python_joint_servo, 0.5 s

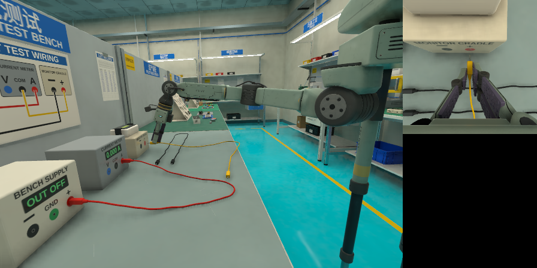R joints 48 95 -84 70 -90 76 7, 920 -114 58, 34 10 -93, 27 -96 0, 11. Torso joints 592. Base. Camera 441 621 265, 32 -92 -22, -95 -31 -5
arm.servo_j([0.837, 1.650, -1.467, 1.225, -1.576, 1.331, 0.126])
arm.gripper.move(0.011)
torso.move(0.592)
base.move(0.000, 0.000, 0.000)

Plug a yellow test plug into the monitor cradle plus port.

arm.servo_j([0.778, 1.651, -1.470, 1.135, -1.573, 1.331, 0.095])
arm.gripper.move(0.000)
